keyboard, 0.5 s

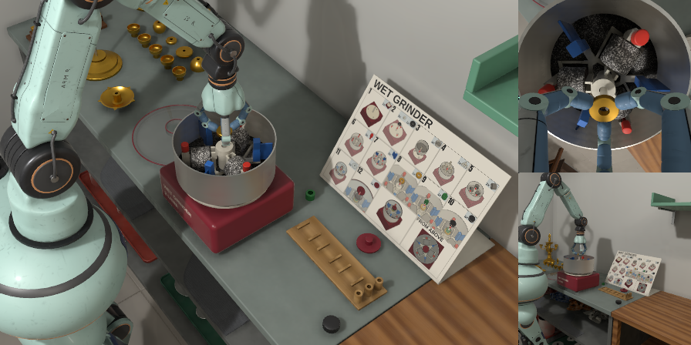R -78 1117 1179, 0 100 0, 91 0 -41, 30, tips 0 -24 132, 20 11 132, -20 11 131. Base. Camera 1365, 0 73 69, 100 0 0

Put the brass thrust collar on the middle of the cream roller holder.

> f28 x15
